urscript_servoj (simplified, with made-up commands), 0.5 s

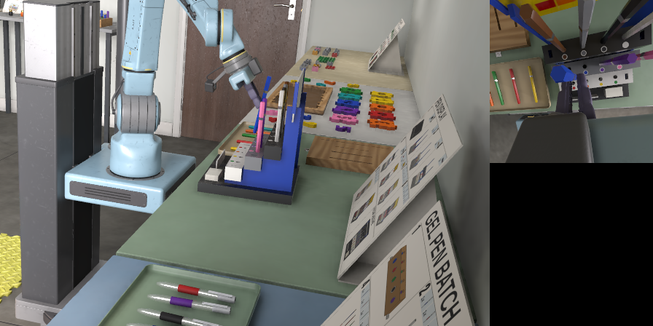R joints 65 -1 27 120 24 45 -77, 434 -196 185, 56 2 -83, 6 -100 1, 8. Torso joints 331. Base. Camera 667 -1574 494, -17 93 -31, 97 21 9
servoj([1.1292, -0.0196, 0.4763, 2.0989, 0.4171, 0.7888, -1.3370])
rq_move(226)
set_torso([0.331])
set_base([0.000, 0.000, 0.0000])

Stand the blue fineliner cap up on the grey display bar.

servoj([1.1460, 0.0280, 0.4369, 2.1394, 0.7559, 0.6985, -1.6396])
rq_move(254)
